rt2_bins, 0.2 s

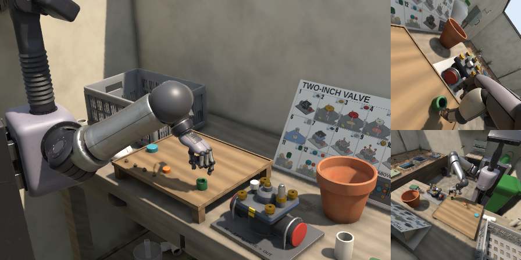R 412 -168 120, 0 0 -100, 34 -94 0, 26, tips 12 12 104, 13 66 105, 5 36 62, -8 34 55. Base. Camera -179 -1133 768, 47 78 -42, 85 -53 -4

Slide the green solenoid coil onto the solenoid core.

0 127 128 118 128 128 128 171 128 128 128 128 128 128 128 128 128 128 128 128 128 128 128
